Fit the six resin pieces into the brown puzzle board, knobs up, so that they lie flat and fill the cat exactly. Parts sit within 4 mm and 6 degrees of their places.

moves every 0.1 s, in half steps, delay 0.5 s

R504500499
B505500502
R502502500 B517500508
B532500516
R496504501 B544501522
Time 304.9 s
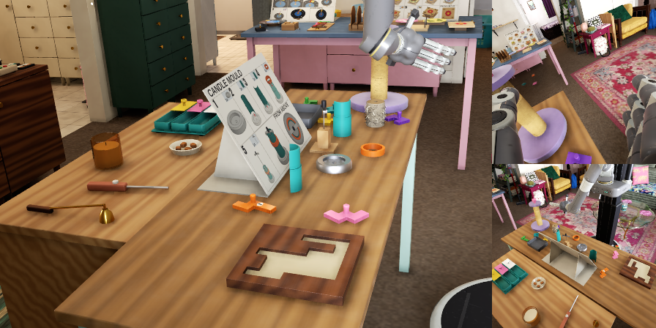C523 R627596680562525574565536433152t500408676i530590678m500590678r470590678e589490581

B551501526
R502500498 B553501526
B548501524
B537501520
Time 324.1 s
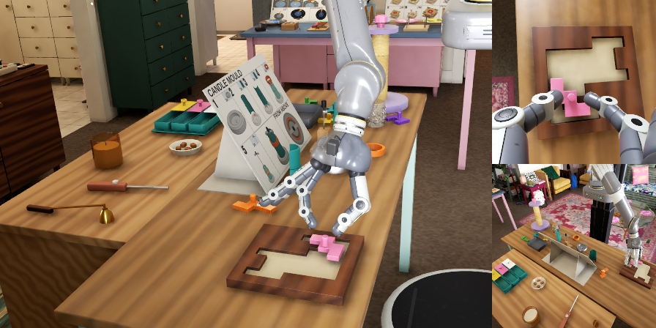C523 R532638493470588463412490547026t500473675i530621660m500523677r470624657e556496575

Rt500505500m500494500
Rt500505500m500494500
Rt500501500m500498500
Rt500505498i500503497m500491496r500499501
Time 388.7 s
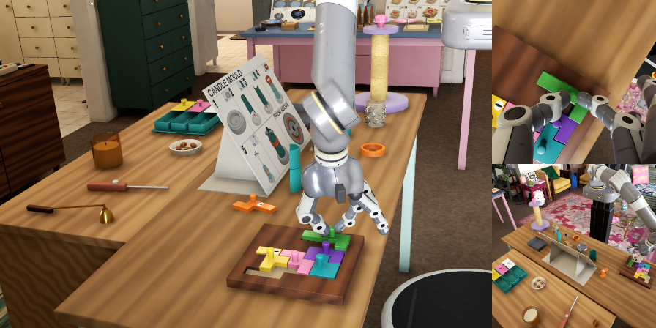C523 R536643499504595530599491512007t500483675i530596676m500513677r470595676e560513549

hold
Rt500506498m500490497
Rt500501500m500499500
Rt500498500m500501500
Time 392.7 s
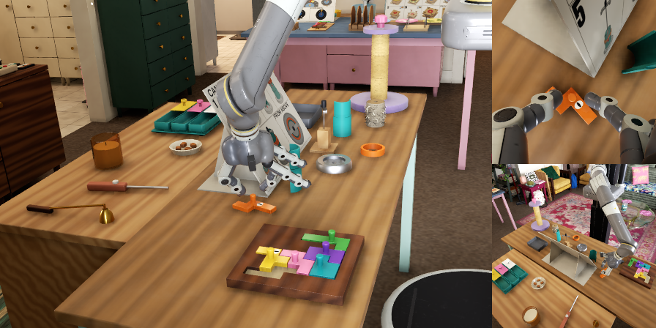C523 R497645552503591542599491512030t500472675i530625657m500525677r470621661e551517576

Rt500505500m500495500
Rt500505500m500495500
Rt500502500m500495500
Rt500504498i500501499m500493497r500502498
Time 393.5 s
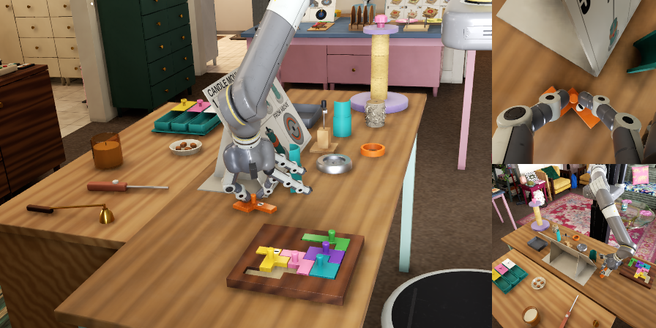C523 R497648552503591542599491513011t500482676i530623659m500515679r470622660e551520577

R505462475502472502500i500494504r500495503
R507472469502466500500i500494504r500495503
R507486467502464500500i500494504r500493504
R505494469502462500500i500494504r500492505
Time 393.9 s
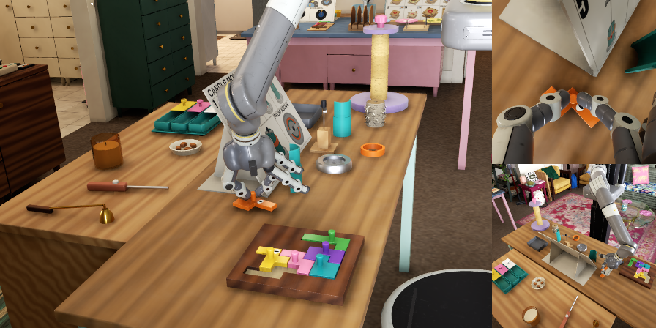C523 R497645552503591542599491513007t500483675i530616664m500513678r470615665e551519577

R505496469502464502500
R507498469502464502500i500498501r500495503
R507498469502464502500
R505496469500464502500
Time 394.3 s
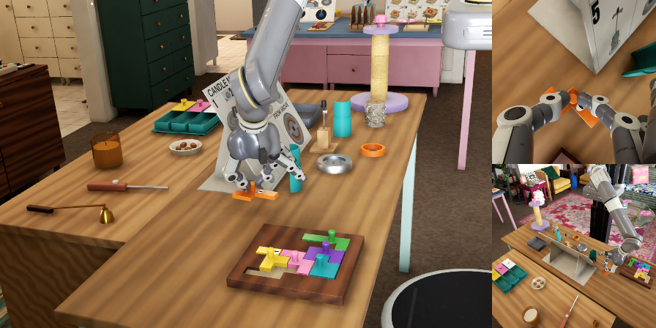C523 R497637546493591542594491534007t500483675i530608670m500513678r470608669e552510576

R505496469500464502500i500499500r500499500
R507496471500462502500
R509498471500462500500i500497501r500499500e496506515
R507498471500464502500i500496502r500497501e494510517
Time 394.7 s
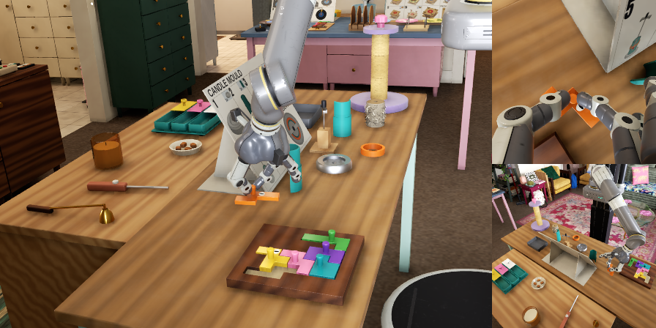C523 R498637540481590540580491559007t500483675i530603673m500513678r470601674e553508574

R505498471500464502500i500495502
R507498473500464500500i500496502r500497501
R507498473500464500500
R505496473500464502500i500497501
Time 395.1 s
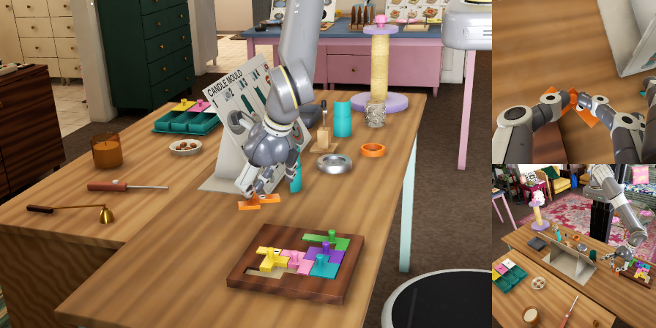C523 R498636533469589533560491580007t500483675i530602673m500513678r470599675e554505573

R507496471498464502500
R507496471498464500500
R507496473500464500500
R507498475500464500500e493512531
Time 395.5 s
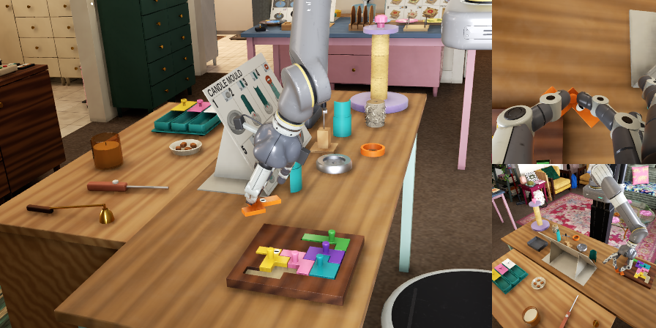C523 R499635526461589524535491593007t500483675i530597675m500513678r470595676e553504575

R507498475498464500500
R507498473498462500500
R505498473500462500500
R507498473500464500500
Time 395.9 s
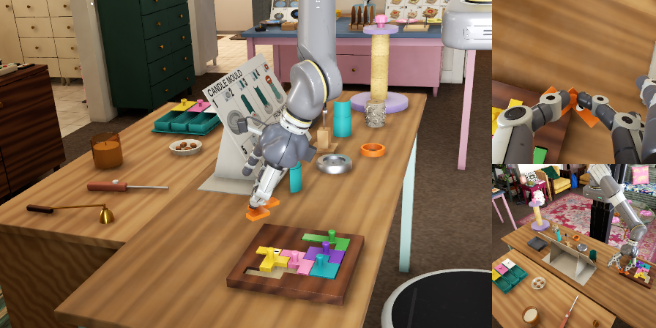C523 R500634520456589513511491599007t500483675i530594676m500513678r470595676e553502577

R505498473498464500500
R505498473498464500500
R505498473498464500500e495514527
R505498473500464500500e495516527
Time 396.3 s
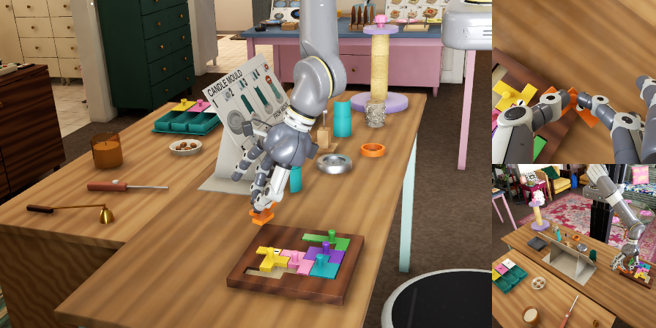C523 R501633513454589498479491597007t500483675i530594676m500513678r470595676e553502582

R505498475500464500500
R505496473498462500500
R505498473498462500500
R505500473500464498500
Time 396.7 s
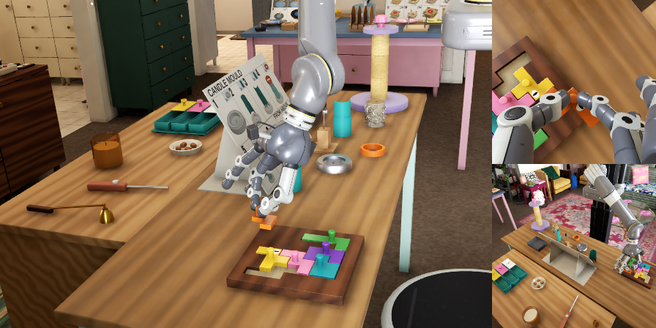C523 R501633507456589485452491587007t500483675i530594676m500513678r470595676e552502585

R507500473500464498500e495518509
R507498473500464500500e494526515
R507500475502464500500e492536517
R507500473502464500500e492542521
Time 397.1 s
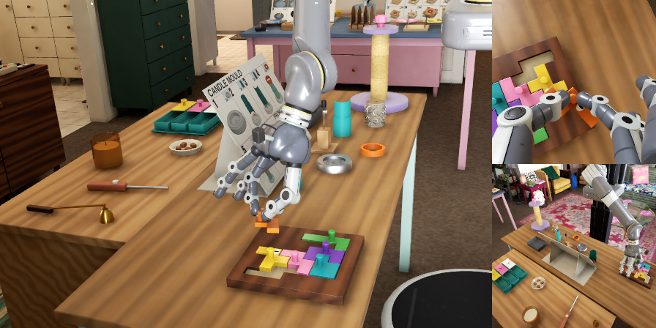C523 R502632501462589473429491570007t500483675i530594676m500513678r470595676e552504588

R505498471502462500500
R507500473502462498500
R507500473502464498500
R507502473502464500500
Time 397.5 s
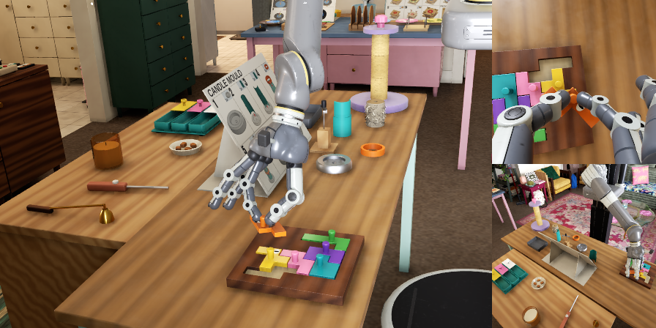C523 R503632495470589465414491551007t500483675i530594676m500513678r470595676e552505589

R507502471502462502500
R507502471502462502500
R507500471504464500500
R507502471504464500500
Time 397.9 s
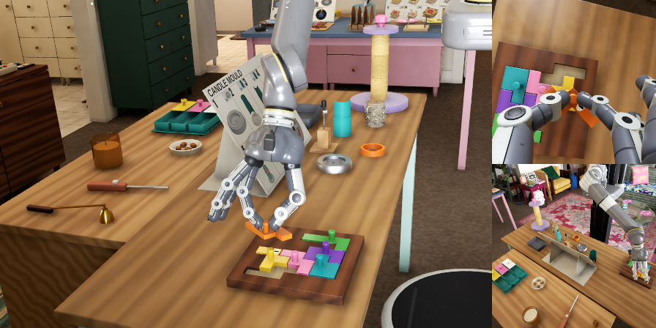C523 R504631488484590460403492521007t500483675i530594676m500513678r470595676e550513591

R507504471502464502500
R505508473502466502500
R505514475502470502500
R504522481502478502500
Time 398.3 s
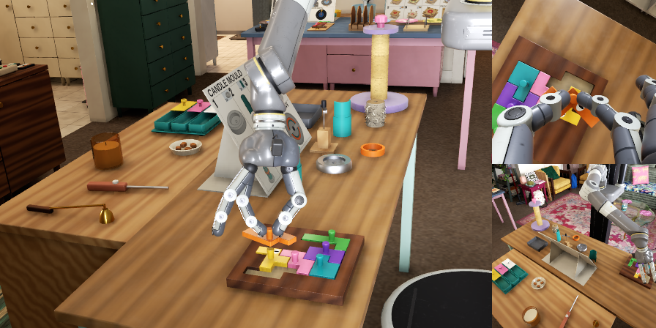C523 R505631482495591458401491492007t500483675i530594676m500513678r470595676e549525591

R503524490502486502500
R504514496
R504504498
hold
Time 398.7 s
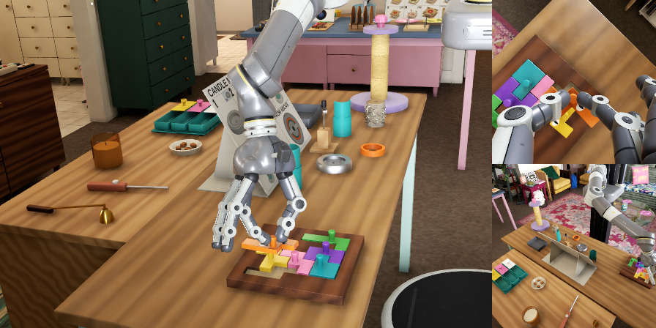C523 R506633475506592461407492465007t500483675i530594676m500513678r470595676e550534584

hold
R502508502
R502518502500502500500
R504522502
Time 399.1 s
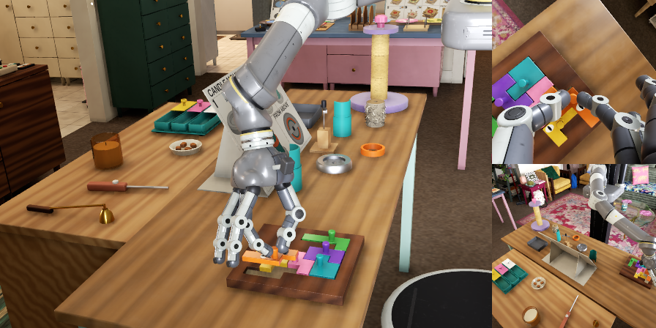C523 R506636473510592462410492457007t500483675i530594676m500513678r470595676e551540578

R504522502498502500500
R502514502
R500508502
R502506500
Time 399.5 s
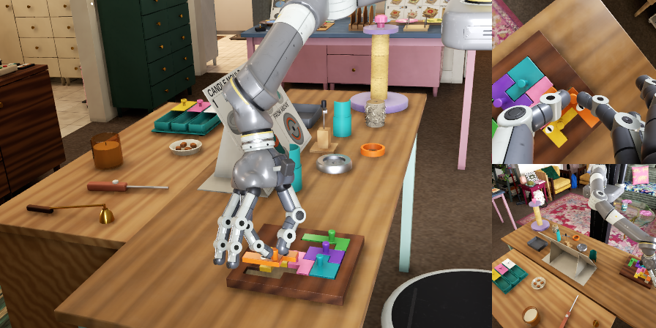C523 R506638473509592462410491457007t500483675i530594676m500513678r470595676e551540578

R504508500
R504510500
R502512500
R502510500
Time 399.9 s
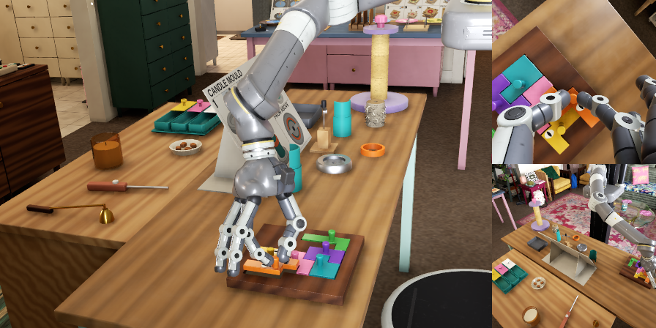C523 R506642474509592461410491458007t500483675i530594676m500513678r470595676e552543578

R504506500
hold
R502500502
hold
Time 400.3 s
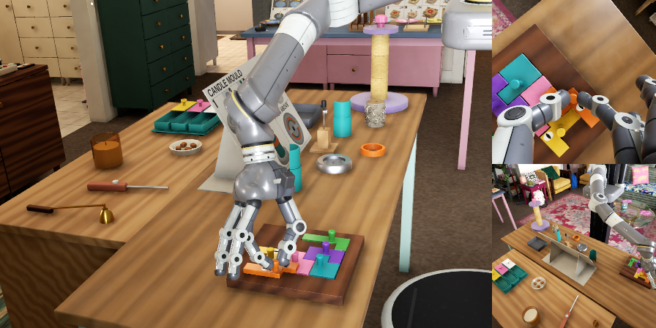C523 R506644474509592461410491458007t500483675i530594676m500513678r470595676e552544578

hold
Rt500510496m500486494
Rt500503499m500495498
Rt500499500m500501500
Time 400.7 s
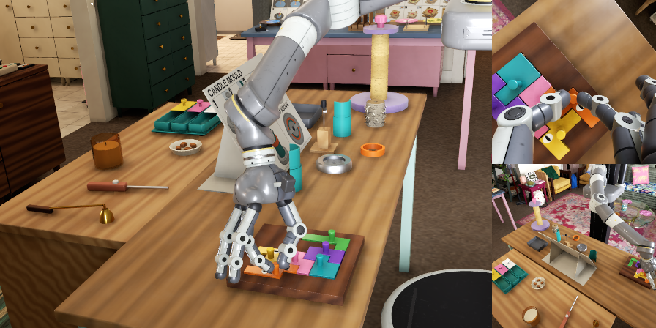C523 R506645473509592461410491458007t500483675i530594676m500513678r470595676e552545577

Rt500498500m500502500
Rt500497500m500503500
Rt500496500m500503500
Rt500496500
Rt500498500i500507497m500503500r500507497
hold
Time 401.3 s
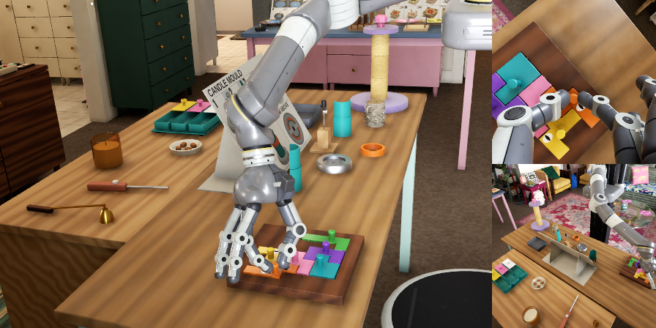C523 R506645474509592461410491458010t500482676i530594676m500515678r470595676e552545577

hold
R504498500t500496500i500508496m500504500r500507496
R504484500t500495500i500515491r500515491
R502464502i500516489m500504500r500516489
R503438506t500489500i500514490m500511500r500513490
R503422512500500498500t500483500i500510492m500517500r500510492
